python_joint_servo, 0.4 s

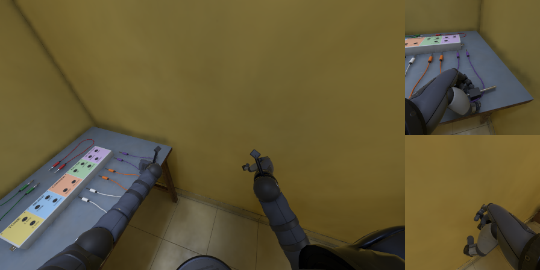R joints -17 13 -4 132 -25 -71 102, 451 -303 202, 68 19 -71, 26 -96 0, 25, tips 16 19 107, 16 74 107, 6 44 74, -10 41 66, -22 39 59. L joints 30 7 -42 54 -24 -55 128, 670 164 17, 52 -24 -82, -41 -91 0, 21, tips 15 -22 124, 15 -72 126, 6 -44 74, -10 -40 66, -21 -39 59. Torso joints 881. Base. Head -12 45. Camera 129 -17 754, 69 -15 -71, -21 -98 0
right.servo_j([-0.303, 0.230, -0.062, 2.299, -0.434, -1.233, 1.773])
right.gripper.move(0.025)
right.move_thumb(0.016, 0.019, 0.107)
right.move_index(0.016, 0.074, 0.107)
right.move_middle(0.006, 0.044, 0.074)
right.move_ring(-0.010, 0.041, 0.066)
right.move_little(-0.022, 0.039, 0.059)
left.servo_j([0.532, 0.127, -0.727, 0.941, -0.426, -0.961, 2.243])
left.gripper.move(0.021)
left.move_thumb(0.015, -0.022, 0.124)
left.move_index(0.015, -0.072, 0.126)
left.move_middle(0.006, -0.044, 0.074)
left.move_ring(-0.010, -0.040, 0.066)
left.move_little(-0.021, -0.039, 0.059)
torso.move(0.881)
base.move(0.000, 0.000, 0.000)
head.move(-0.208, 0.793)

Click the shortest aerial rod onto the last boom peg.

right.move_thumb(0.016, 0.019, 0.106)
right.move_index(0.017, 0.075, 0.107)
right.move_middle(0.007, 0.044, 0.074)
right.move_little(-0.021, 0.039, 0.059)
left.servo_j([0.532, 0.127, -0.727, 0.942, -0.425, -0.963, 2.242])
left.gripper.move(0.012)
left.move_thumb(0.015, -0.028, 0.124)
left.move_index(0.015, -0.065, 0.126)
left.move_middle(0.006, -0.043, 0.074)
left.move_ring(-0.010, -0.041, 0.065)
